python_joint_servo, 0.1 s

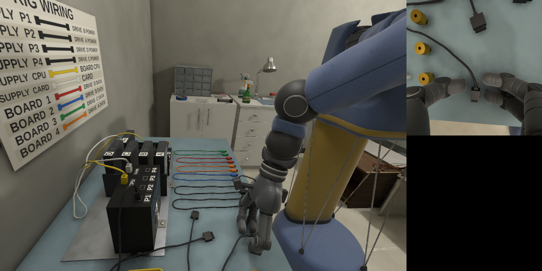R joints 107 13 122 118 48 -17 -28, 480 -735 809, 19 -20 -96, -97 11 -21, 26, tips 0 -24 159, 15 22 160, -15 27 158. Torso joints 684. Base. Camera 787 -902 1231, -91 9 -41, 7 100 7
arm.servo_j([1.866, 0.219, 2.131, 2.060, 0.834, -0.293, -0.481])
arm.gripper.move(0.026)
arm.move_thumb(0.000, -0.024, 0.159)
arm.move_index(0.015, 0.022, 0.160)
arm.move_middle(-0.015, 0.027, 0.158)
torso.move(0.684)
base.move(0.000, 0.000, 0.000)

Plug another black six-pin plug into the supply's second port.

arm.servo_j([1.857, 0.227, 2.142, 2.070, 0.831, -0.338, -0.497])
arm.gripper.move(0.037)
arm.move_middle(-0.015, 0.050, 0.168)
